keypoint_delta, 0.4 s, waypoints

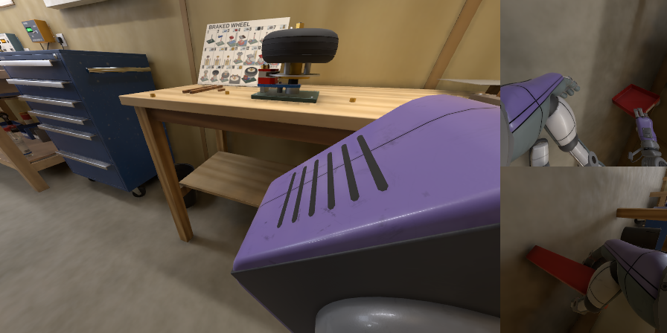R 202 740 439, 37 63 69, -92 34 19, 45, tips 15 16 124, 23 77 126, 6 74 126, -10 40 66. L -134 662 99, 89 0 46, 16 -94 -30, 96, tips 15 26 115, 22 -118 116, 4 -119 117, -12 -120 113. Base. Head -69 31. Camera 910, 0 52 85, 100 0 0

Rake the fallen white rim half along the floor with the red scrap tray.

R500500500486505503514495497t500506500i500491500m501491500r500499500 Lt499501499i500500500r500500500 B500500500
